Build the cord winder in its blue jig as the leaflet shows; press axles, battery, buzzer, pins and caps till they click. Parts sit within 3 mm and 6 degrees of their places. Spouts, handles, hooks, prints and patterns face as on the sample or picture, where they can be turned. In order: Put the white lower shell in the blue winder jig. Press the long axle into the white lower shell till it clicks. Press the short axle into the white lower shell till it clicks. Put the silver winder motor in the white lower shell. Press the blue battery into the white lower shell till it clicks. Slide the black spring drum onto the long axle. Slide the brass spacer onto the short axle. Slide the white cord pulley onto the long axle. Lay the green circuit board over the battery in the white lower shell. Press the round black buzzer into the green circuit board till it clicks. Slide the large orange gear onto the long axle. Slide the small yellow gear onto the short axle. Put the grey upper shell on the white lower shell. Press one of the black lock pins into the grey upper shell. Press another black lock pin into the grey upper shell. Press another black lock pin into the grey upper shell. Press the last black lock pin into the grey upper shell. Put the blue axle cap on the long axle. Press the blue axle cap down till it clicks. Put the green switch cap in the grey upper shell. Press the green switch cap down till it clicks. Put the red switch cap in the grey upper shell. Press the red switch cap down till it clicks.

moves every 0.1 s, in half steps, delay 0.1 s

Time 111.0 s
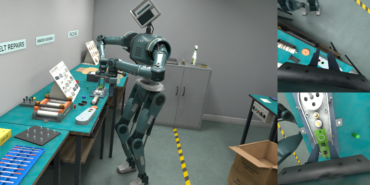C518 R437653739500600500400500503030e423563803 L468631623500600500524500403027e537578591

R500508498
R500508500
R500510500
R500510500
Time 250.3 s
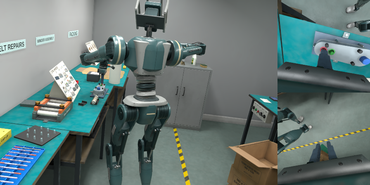C518 R555605742500600500508500600022e627548721 L439646746500600501496501400000e416585673

L499458469498500500540
L497458446500500500536
L495458427
L494458416
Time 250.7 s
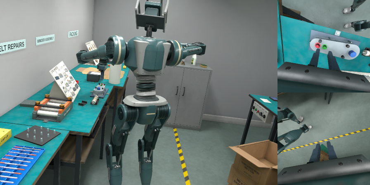C518 R555605742500600500508500600022e627548721 L438637737501600501496501400032e410582669

L495460412
L496466417
L498474425
L499488446
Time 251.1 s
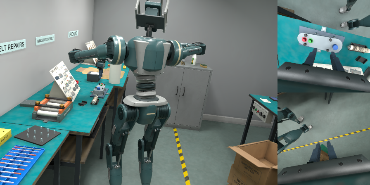C518 R555605742500600500508500600022e627548721 L437628720501600501496501400045e400579655

L498500465
L498504483
hold
hold
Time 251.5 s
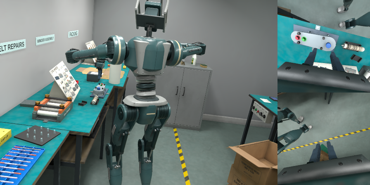C518 R555605742500600500508500600022e627548721 L437628713501600501496501400045e397579649

hold
hold
hold
hold
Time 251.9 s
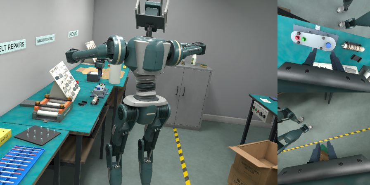C518 R555605742500600500508500600022e627548721 L437628713501600500496500400045e397579649

hold
hold
hold
hold
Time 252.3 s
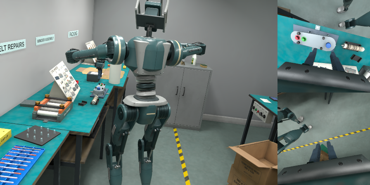C518 R555605742500600500508500600022e627548721 L437628713501600500496500400045e397579649

done
